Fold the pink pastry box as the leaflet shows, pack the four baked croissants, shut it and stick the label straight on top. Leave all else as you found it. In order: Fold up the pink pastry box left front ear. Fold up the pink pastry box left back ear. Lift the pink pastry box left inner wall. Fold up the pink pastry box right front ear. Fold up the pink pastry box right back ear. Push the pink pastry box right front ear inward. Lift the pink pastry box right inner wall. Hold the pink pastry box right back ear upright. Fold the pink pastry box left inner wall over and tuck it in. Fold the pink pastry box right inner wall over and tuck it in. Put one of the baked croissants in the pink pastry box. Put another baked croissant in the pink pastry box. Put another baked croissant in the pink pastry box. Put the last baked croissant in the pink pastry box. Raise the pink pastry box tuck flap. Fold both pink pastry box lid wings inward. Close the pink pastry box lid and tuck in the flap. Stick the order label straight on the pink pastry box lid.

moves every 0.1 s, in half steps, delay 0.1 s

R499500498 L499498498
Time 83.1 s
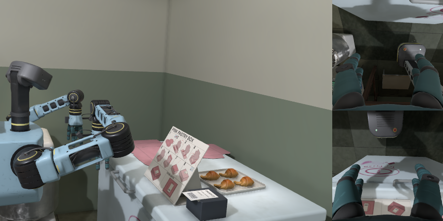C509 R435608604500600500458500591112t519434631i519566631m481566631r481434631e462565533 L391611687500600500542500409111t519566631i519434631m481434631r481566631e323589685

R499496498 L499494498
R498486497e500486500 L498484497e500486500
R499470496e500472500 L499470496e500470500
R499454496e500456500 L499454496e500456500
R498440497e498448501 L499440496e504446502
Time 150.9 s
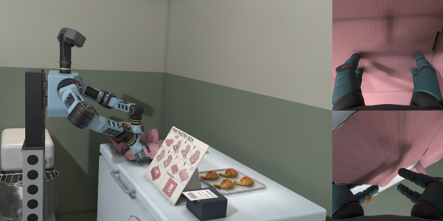C509 R483635714560572534499457591037t518474611i519527611m481527611r481474610e410568636 L460638777500600500478500598111t519566632i519434631m481434631r481566631e408581833

R507474510510502562500
R497476517507492561500r500499501 Lm500500501r500496502
R487476527500480559500r500498502 Lt500499500
R481472538496468552500
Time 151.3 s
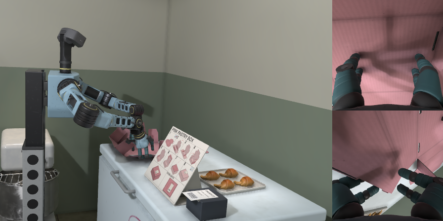C509 R484632716535586538515455588037t518473611i519527611m481527611r481475609e415568639 L460638777500600500479500598111t519566631i519434631m481434630r481566631e408581833

R476462549491456543500 Lr500496502
R471446563491448531500
R468434572491444519500
R465430582494442509500
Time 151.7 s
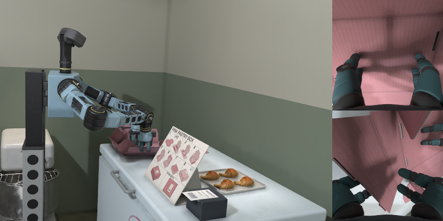C509 R479626723505592539504461592037t518473611i519527611m481527611r481473611e423572646 L460638777500600500479500598111t519566631i519434631m481434631r481566631e407581833

R463434588498448504500 Lt500499501
R463442596498458501500 Lm500501500r500496501
R463454603504472502500
R465468609512486503500
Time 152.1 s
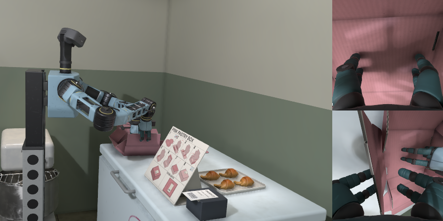C509 R473615738492593537479462590037t518473611i519527611m481527611r481473611e432574656 L460638777500600500479500598111t519566631i519434631m481434631r481566631e407581833

R470480595516494506500
R481488563t501501499
R493484525508500501500
R503464493
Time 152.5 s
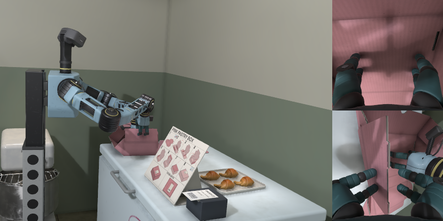C509 R469611752488590542476456586037t519474611i519527611m481527611r481473611e436577664 L460638777500600500479500598111t519566631i519434631m481434631r481566631e408581833

R509444474 Lr500497502
R510430463
R526440474505498497500
R553468502516494491500 Lt500499500i500499499m500500501
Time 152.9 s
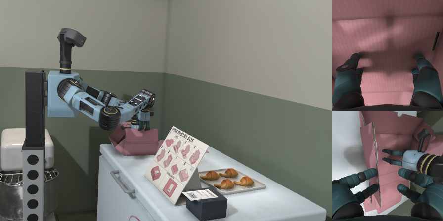C509 R470601747489589544475454585036t519474610i519527611m481527611r481473611e436573662 L460638777500600500479500598111t519566631i519434631m481434631r481566631e408581833

R581496528526492484500t499499501e512504523
R598512543531490478500
R604518549534488476500 Lr500497501
R605520550535488473500
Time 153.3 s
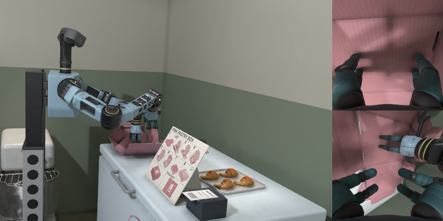C509 R483601752493583555468446578037t519473611i519527611m481527611r481473611e438574665 L460638777500600500479500598111t519566631i519434631m481434631r481566632e407581833

R608522551536488474500 Lm500501500
R608522551535490473500
R609524552536490474500
R609524552535490473500 Li500499500
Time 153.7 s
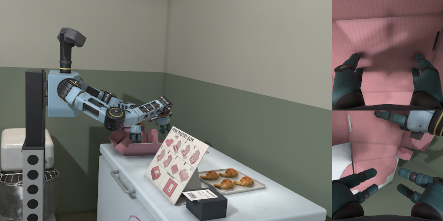C509 R502604761499570572453436561037t518473611i519527611m481527611r481473611e442578677 L460638777501600500479500598111t519566631i519434631m481434631r481566631e407581833

R591520545530492476500 Lr500497501
R558514530
R526508516509500491500
hold
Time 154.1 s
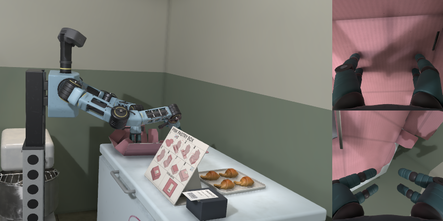C509 R514606766502560580444434550037t518473611i519527611m481527611r481473611e444578688 L460638777500600500479500598111t519566631i519434631m481434631r481566631e407581833

R501502502 Li500500501
Lt500500501r500497500
hold
Lm500502501
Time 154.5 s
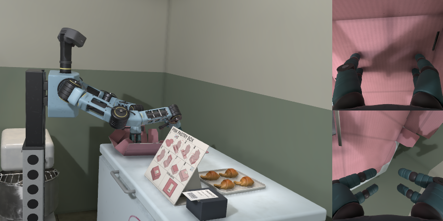C509 R514606767503559581444434550037t518473611i519527611m481527611r481473611e444578689 L460638777500600500479500598111t519566631i519434631m481434631r481566631e407581833

R500502500 Lr500497501
hold
Lt500499500i500500499
R500500500
Lr500497502
Lm500502500
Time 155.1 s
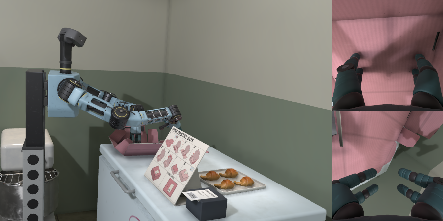C509 R515607767503559581444434550037t518473611i519527611m481527611r481473611e444578689 L460638777500600500478500598111t519566631i519434631m481434631r481566630e407581833

Lr500497502
R498504501
R497526500503498498500
R494556499507496495500 Lt500498501
R493580497510494493500
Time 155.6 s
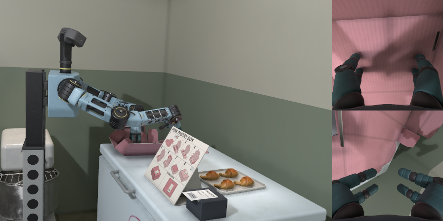C509 R514607766503559581444434550037t518473611i519527611m481527611r481473611e444579689 L460638777500600500479500598111t519567631i519434631m481434631r481566631e408581833

R492588496511492492500
R481562494506494498500 Lm500501501
R468528493499498508500
R461494494490502520500e498500470 Li500500501
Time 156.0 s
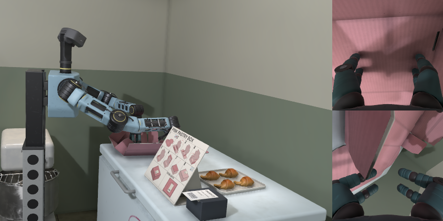C509 R513620766502554584439434544037t518473611i519527611m481527611r481473611e441584691 L460638777500600500479500598111t519566631i519434631m481434631r481566631e408581833

R461478494483504532500 Lt500498500
R465476496479504540500 Lm500502501
R466480497475506545500
R464486498475508545500t500501499
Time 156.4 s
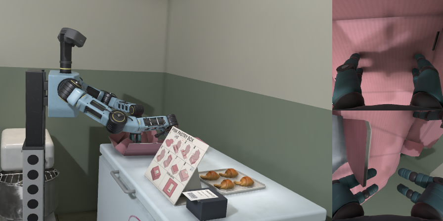C509 R507618765495560580450429550037t518473611i519527611m481527611r481473611e441583687 L460638777500600500479500598111t519566631i519434631m481434631r481566631e407581833

R464490498475510545500
R462494498477510546500
R462496498477508546500 Lt500498501i500501500
R459500498478508548500
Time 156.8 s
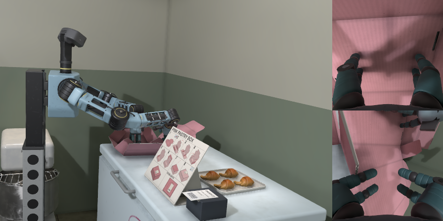C509 R502616764483567572470427561036t518474610i519527611m481527611r481473611e444579689 L460638777500600500479500598111t519566631i519433631m481434631r481566631e407581833

R457504494478506548500
R454508494479506547500t500499501
R451510491482506547500
R449510490486506542500
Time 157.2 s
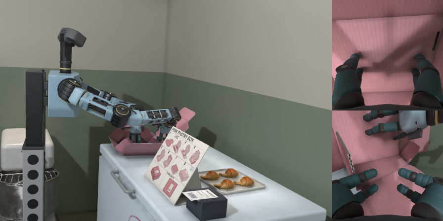C509 R495616763467569564491430571036t518475610i519527611m481527611r481473611e445577693 L460638777500600500479500598111t519566631i519434631m481434631r481566631e407581833

R445508488490504537500t500498501
R443504486493502525500
R442498485496502515500t500498501e485524449
R441502483t501500500e480526438
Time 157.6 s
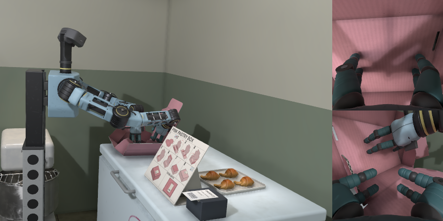C509 R487617761454566560507435576037t518473611i519527611m481527611r481475610e444579692 L460638777500600500479500598111t519566631i519434631m481434631r481566631e407581833

R440504484e477526438 Lt500498501
R440510484r500498501e475526441 Li500502500
R441514486502500503500r500497501 Lt500498502m500503502
R449522487t499500500r500497502
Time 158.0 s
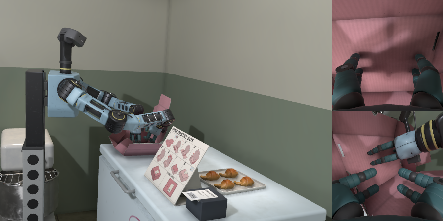C509 R477617759453566559509437577037t519473611i519527611m481527611r481475610e441583682 L460638777500600500479500598111t519566631i519434631m481434631r481566631e407581833

R459528490
R474524494r500497502 Li500501501
hold
hold
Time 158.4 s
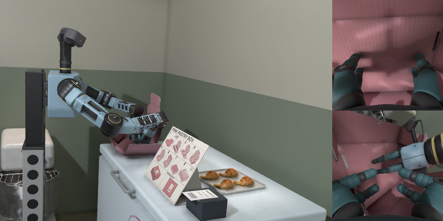C509 R470620757453565560509436577037t518473611i519527611m481527611r481476610e437585676 L460638777500600500479500598111t518566632i519434631m481434632r481566631e408581833

Rr500495502 Li500501501m500503500
Lt501498500
Rr500494503
Rr500493503 L495504506498496501500t500488499i500512500m500512500r500489500
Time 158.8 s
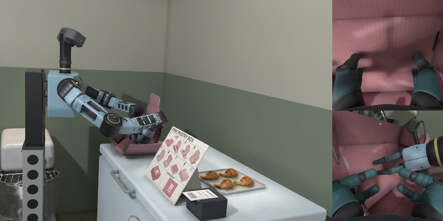C509 R469620757453566559509437577037t518473611i519527611m481527611r481476610e437586675 L460638777500600500479500598111t518566632i519434631m481434631r481566631e408581833

L488478518498492501500m500513500r500488500
Rr500492504 L481452521500488500500t500488500i500513500m500513500r500488500
L473426517t500488500i500512500m500512500r500489500
Rr500491504 L470414507t500488497i500512500m500512498r500489500
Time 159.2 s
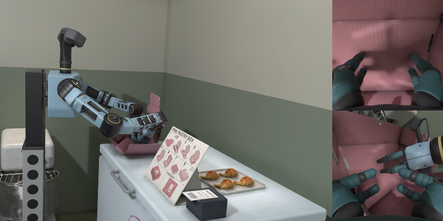C509 R469620757453566559509437577037t518473611i519527611m481527611r481476610e437586675 L458636779500600500476500597094t519555631i519444631m481445631r481556631e407581836

L468412501t500488493i500512495m500512493r500489497
L467412499497498502500t500485485i500512489m500514487r500489491
L464412501491500504500t500484484i500516484m500517483r500486486e497472527
Rr500491503 L462416505484500504500t500487486i500515484m500514485r500485483e492464540
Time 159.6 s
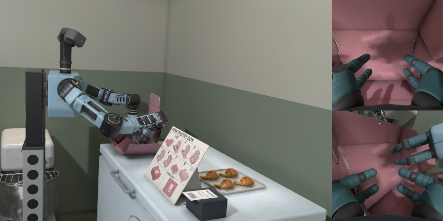C509 R469620757453566559509437577037t518473611i519527611m481527611r481474611e437586675 L453622780501600500473500596065t519539624i519458628m481459626r481543629e406577840

L463426510477500506500t500495494i500511488m500507492r500487486e483466549
L464436511471498508500t500498497i500505495m500504496r500495494e476480549
L464446511469498508500i500502497m500502498r500497496e469494547
L463456510467498509500t500495498i500507498m500508497r500493498
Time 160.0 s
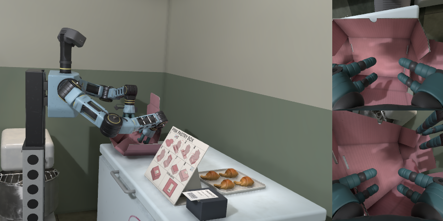C509 R469620757453566559509437577037t518473611i519527611m481527611r481474611e437585675 L446608781498599486472512595038t519527611i519472612m481472612r481528613e403572849

L460468506467498506500t500499500i500501499m500501499r500498498
L456484504467496506500
L453498499466496504500t500502501
L449512497468494503500
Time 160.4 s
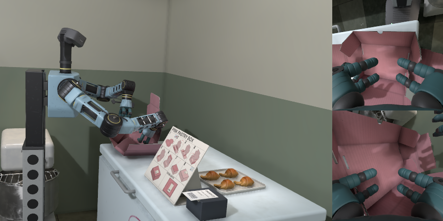C509 R469620757453566559509437577037t518473611i519527611m481527611r481474611e437585675 L441603782495595471471527592034t519525611i519475611m481475611r481525611e398574854

Rr500491503 L447522494468494503500t500501500e431544535
L445528492468494503500
L445530492467494502500
L445530492467494502500
